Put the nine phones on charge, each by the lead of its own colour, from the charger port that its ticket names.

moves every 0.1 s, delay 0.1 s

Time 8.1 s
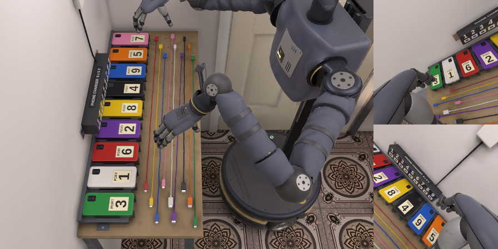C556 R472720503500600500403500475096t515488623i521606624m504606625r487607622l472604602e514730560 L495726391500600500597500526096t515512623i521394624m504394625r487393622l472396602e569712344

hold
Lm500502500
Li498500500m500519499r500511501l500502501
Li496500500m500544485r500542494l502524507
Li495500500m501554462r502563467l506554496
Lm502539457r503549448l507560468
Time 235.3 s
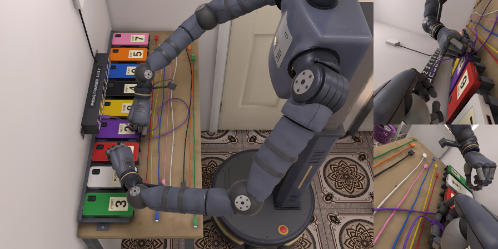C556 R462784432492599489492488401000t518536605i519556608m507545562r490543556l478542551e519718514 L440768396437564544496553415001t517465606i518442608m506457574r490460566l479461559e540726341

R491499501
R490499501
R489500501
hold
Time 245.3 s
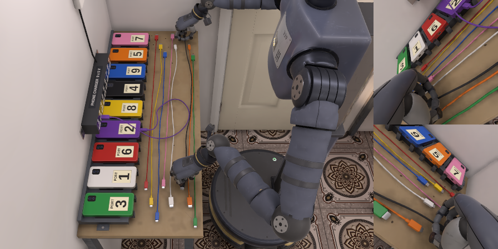C556 R499785559500600500400500490000t518541607i519553608m507544563r490541556l478541551e601726554 L499785384500599484600500500000t518459607i519447608m507457564r490459557l478459551e566722323

Rr499502500l500501500 Lr499499499l500499499
Lm500499500r499498499
Ri502490494 Li502510494m500499500
Rt501511493
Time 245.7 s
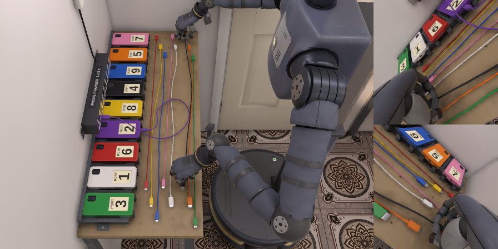C556 R499784559500600500400500490000t518540607i519553608m507545562r490543556l478542551e601726554 L499784383500599484600500500000t517459607i519447608m507455562r490457555l478458550e566721323

hold
Rt501511493 Lt501489493
hold
hold
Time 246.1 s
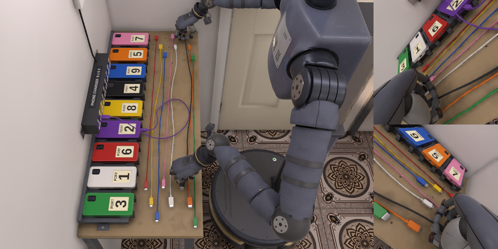C556 R499784559500600500400500490000t518540607i520553608m507545562r490543556l478542551e601726554 L499784383500599484600500500000t518459607i520447608m507455562r490457555l478458550e566721323

Rt501512493i501489493
Rt501512492
hold
hold
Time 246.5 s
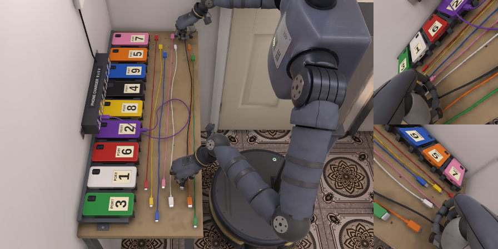C556 R499784559500600500400500490000t518540607i519553608m507545562r490543556l478542551e601726554 L499784383500599484600500500000t518459607i520447608m507455562r490457555l478458550e566721323

Rt501511493i502490494
Re500508491
Re499518480
R500500500e497522475
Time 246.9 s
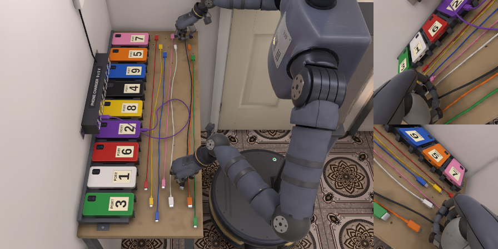C556 R499784559500600500400500490000t518540607i519553608m507545562r490543556l478542551e601727553 L499784384500599484600500500000t518459607i520447608m507455562r490457555l478458550e566721323

Re495522473
Re493521472
Re493516478
hold
